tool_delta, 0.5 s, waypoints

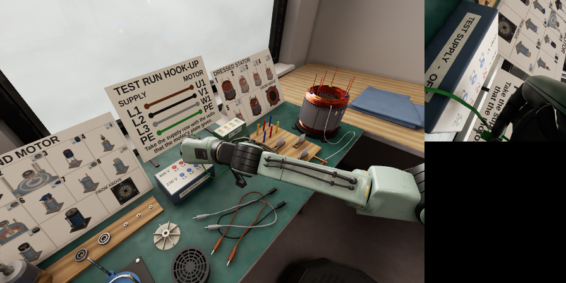R -85 442 505, -11 38 92, -99 3 -13, 0, tips 22 42 129, 25 66 131, 8 54 76, -13 52 67. Camera 1362, -4 65 76, 100 7 0

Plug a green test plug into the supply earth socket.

R499503502504495505501t501503498i501496499m500499503r500499503
